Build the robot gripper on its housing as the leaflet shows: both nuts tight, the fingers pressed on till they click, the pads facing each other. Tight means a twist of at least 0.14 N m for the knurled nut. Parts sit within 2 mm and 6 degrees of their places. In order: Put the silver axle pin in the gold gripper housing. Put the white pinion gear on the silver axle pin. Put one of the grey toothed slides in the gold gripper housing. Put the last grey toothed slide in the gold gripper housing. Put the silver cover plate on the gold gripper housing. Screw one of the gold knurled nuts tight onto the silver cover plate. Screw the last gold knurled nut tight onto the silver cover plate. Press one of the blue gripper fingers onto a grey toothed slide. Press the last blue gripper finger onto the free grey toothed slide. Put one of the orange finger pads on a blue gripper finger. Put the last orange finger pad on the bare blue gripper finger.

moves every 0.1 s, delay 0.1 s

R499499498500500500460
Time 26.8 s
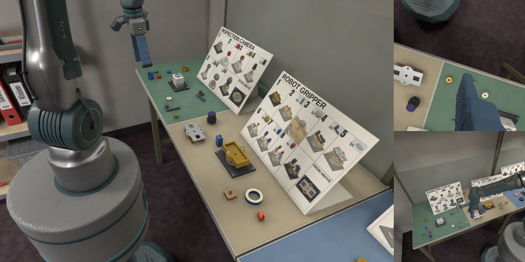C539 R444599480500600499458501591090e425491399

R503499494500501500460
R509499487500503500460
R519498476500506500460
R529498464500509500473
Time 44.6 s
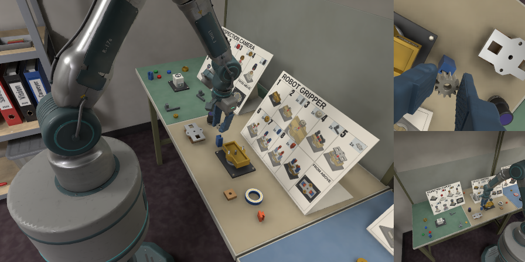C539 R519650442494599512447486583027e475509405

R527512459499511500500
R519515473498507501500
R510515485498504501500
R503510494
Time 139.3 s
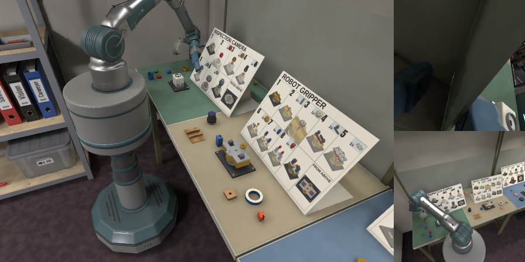C539 R499657578513545412422450463032e457555583

R487496517
R485495524
R484495528
R485496528501501500500
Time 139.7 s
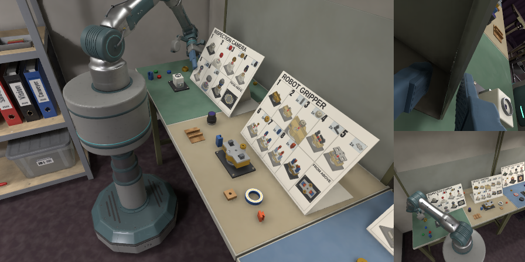C539 R495656585513546412422450462032e454557586

R494498526506504499500
R504501524512508497500
R516504522519515494500
R525505521524521493500
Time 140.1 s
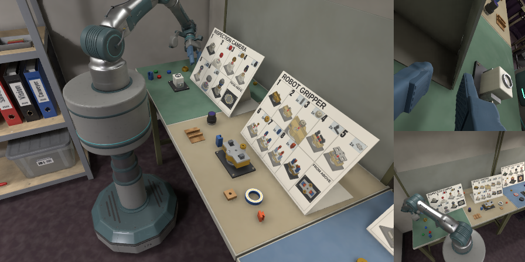C539 R492655597509552415419455463032e452560588

R534505517527527492500
R541505513528531492500
R544504506526533492500
R544503500524532493500
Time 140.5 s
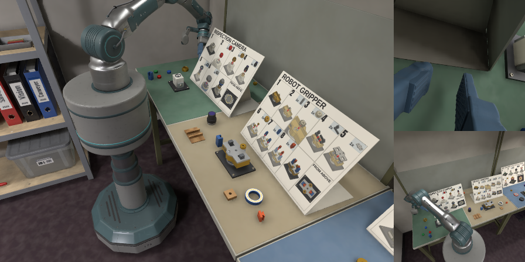C539 R505658605490579439405475484032e463558580

R545502494522532493500
R546500490521532493500
R544500485519530494500
R541500482517527495500
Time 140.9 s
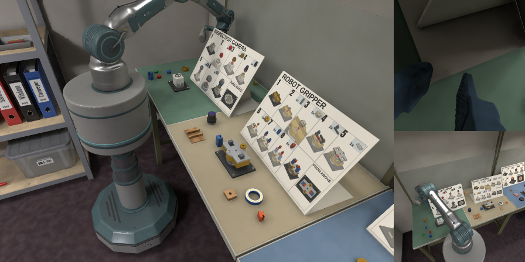C539 R524660604478594474404484523032e476553565

R537500480514524495500
R533499479512521495500
R531499477511518496500
R531500474510516496500
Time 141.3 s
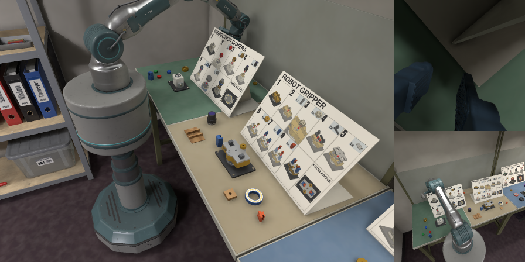C539 R541661596481598504418482555032e485547549

R532501470510515495500
R532501467509515494500
R531501466508513494500
R529502468507510494500
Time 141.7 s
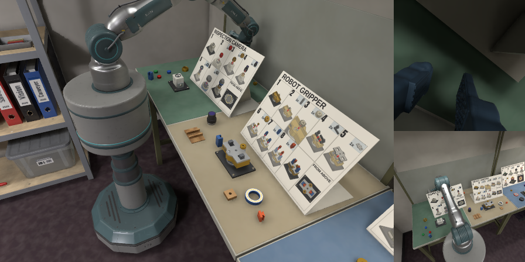C539 R555662583490597521431478569032e490544537

R527503472505508494500
R524503476504507495500
R520502481503505496500
R515502486502503497500
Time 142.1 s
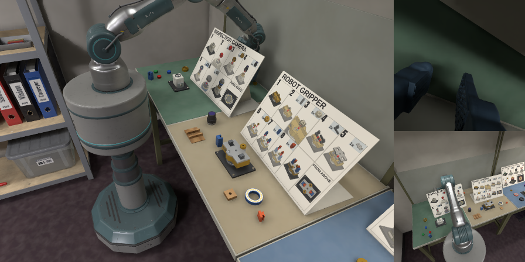C539 R565663573499596528437478574032e492545531

R507501493
hold
R499498500
hold
hold
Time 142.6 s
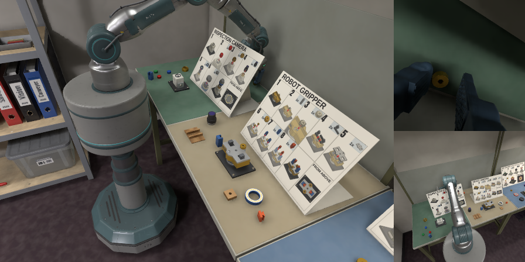C539 R569664569502596530438478575032e494546528

hold
R498499501
R498498502
hold
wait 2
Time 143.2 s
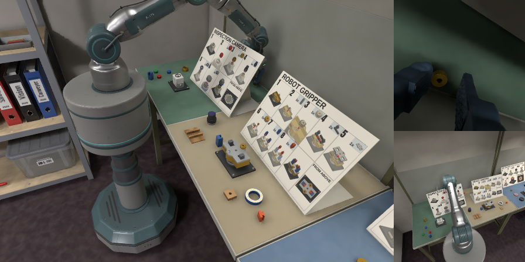C539 R569664570502596529438478576032e494546528

R502503501
R505507502
R506510502501500500500
R505510502
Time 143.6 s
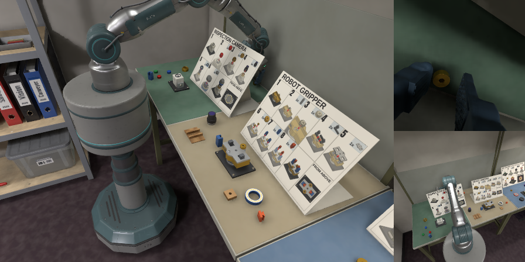C539 R571666571502596530438478575032e495549529

R504509501
R502508501
R502506500
R501505499
